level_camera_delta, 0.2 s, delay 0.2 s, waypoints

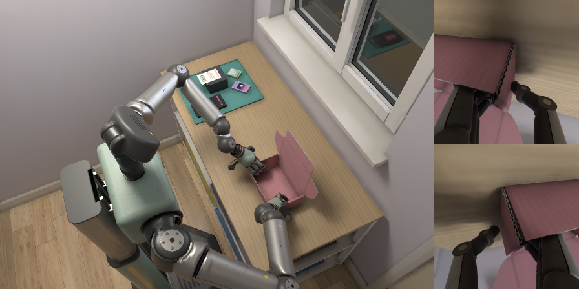R 188 1401 601, 43 78 44, -50 -20 84, 26, tips 0 -22 144, 23 23 146, 0 21 146, -23 21 146. L 97 1397 808, 62 78 -1, -25 21 95, 13, tips 0 14 142, 23 -20 147, 0 -16 146, -23 -13 145. Base. Camera 2202, -6 83 55, 100 7 0

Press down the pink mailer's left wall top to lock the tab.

R510450500494508517496t500504499i500496500m500497500r500498501 L501500499500500500488t500484493i500514495m500513495r500506498 B500500500
